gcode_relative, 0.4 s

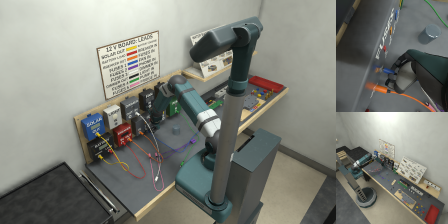R 671 -122 892, 48 49 -73, -15 -77 -62, 2, tips 17 34 106, 19 57 107, 6 46 62. Base. Camera -320 700 1951, 57 -59 -57, -72 -69 0

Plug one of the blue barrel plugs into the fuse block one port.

G91 G1 X0.2 Y0.3 Z-0.6 A0.0 B0.0 C0.0 S0.5
M100 (thumb) 0.3 5.9 -4.1
M100 (index) 0.9 -5.4 -4.5
M100 (middle) 0.0 0.0 1.1
